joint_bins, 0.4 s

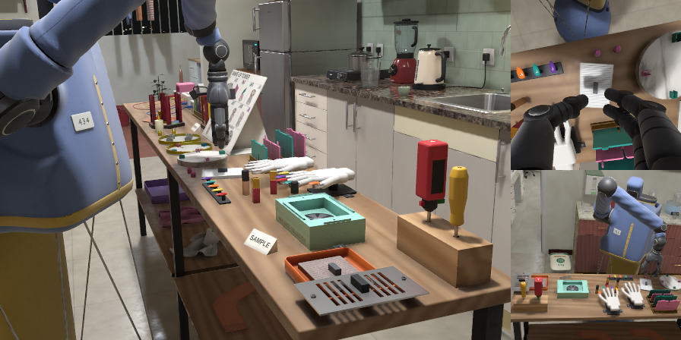R joints 132 -14 -99 115 -55 28 113, 383 315 961, 0 -1 -100, -35 94 -1, 26, tips 0 -24 176, 15 24 178, -15 24 178. Torso joints 553. Base. Camera 950 -1260 1300, -27 93 -25, 96 27 -4

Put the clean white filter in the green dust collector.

118 121 117 130 133 113 130 43 128 125 129 128 130 129 128 130 129 128 128 128 128
